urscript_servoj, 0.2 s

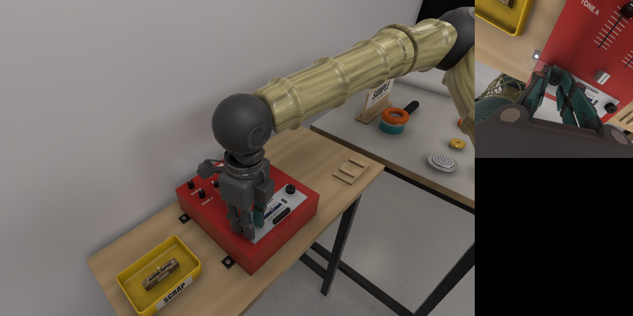R joints 115 36 86 127 -67 -86 -113, 505 -19 97, 0 0 -100, 39 -92 0, 22. Torso joints 409. Camera 208 162 564, 66 -37 -65, -54 -84 -6
servoj([2.0147, 0.6294, 1.4980, 2.2248, -1.1720, -1.5079, -1.9765])
rq_move(206)
set_torso([0.409])

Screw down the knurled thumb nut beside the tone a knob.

servoj([2.0137, 0.6294, 1.4979, 2.2238, -1.1724, -1.5083, -1.9872])
rq_move(240)
